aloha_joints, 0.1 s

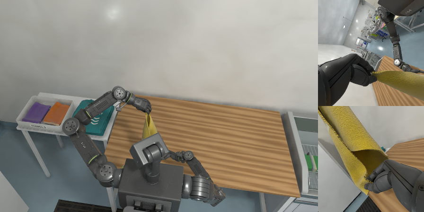R joints 19 28 -40 89 105 -49 -3, 427 -7 190, -49 81 -33, 86 52 0, 2, tips 12 28 105, 18 42 105, 3 43 106, -10 38 103, -23 40 92. L joints 100 53 -76 101 136 -63 -67, 479 75 558, 28 -38 -88, 33 90 -29, 1, tips 12 -32 105, 18 -48 106, 3 -43 105, -11 -40 103, -23 -42 92. Torso joints 880. Base. Camera -511 -95 1651, 69 7 -72, 14 -99 3
[1.737, 0.924, -1.323, 1.757, 2.378, -1.099, -1.167, 0.01, 0.012, -0.032, 0.105, 0.018, -0.048, 0.106, 0.003, -0.043, 0.105, -0.011, -0.040, 0.103, -0.023, -0.042, 0.092, 0.324, 0.485, -0.701, 1.547, 1.827, -0.857, -0.046, 0.02, 0.012, 0.028, 0.105, 0.018, 0.042, 0.105, 0.003, 0.043, 0.106, -0.010, 0.038, 0.103, -0.023, 0.040, 0.092, 0.880, 0.000, 0.000, 0.000]

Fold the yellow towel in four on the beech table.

[1.742, 0.978, -1.336, 1.790, 2.365, -1.058, -1.079, 0.00, 0.013, -0.033, 0.104, 0.017, -0.046, 0.105, 0.003, -0.043, 0.105, -0.011, -0.040, 0.103, -0.023, -0.042, 0.092, 0.327, 0.568, -0.712, 1.654, 1.737, -0.808, 0.046, 0.00, 0.013, 0.032, 0.104, 0.017, 0.039, 0.104, 0.003, 0.042, 0.105, -0.010, 0.038, 0.103, -0.023, 0.040, 0.092, 0.880, 0.000, 0.000, 0.000]
